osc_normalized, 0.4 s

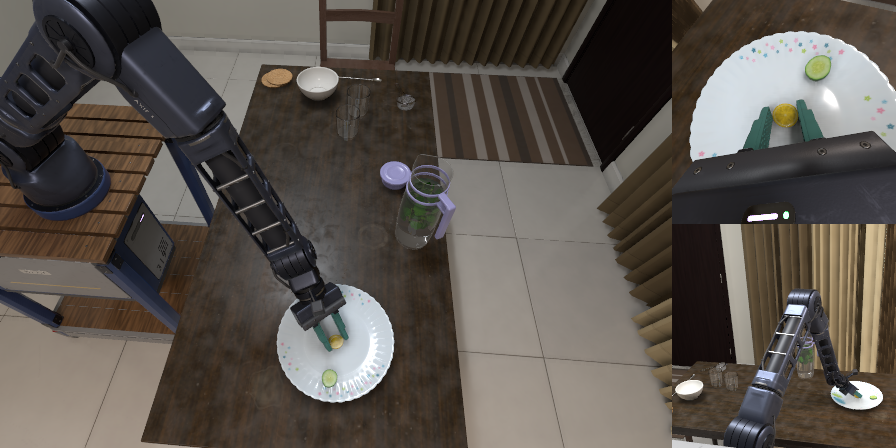R 886 -407 24, 44 -54 -71, -77 -64 1, 35. Camera 906 -656 878, -4 55 -83, 100 8 0

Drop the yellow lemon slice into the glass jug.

[0.034, 0.058, 0.180, 0.000, 0.002, 0.007, 0.45]
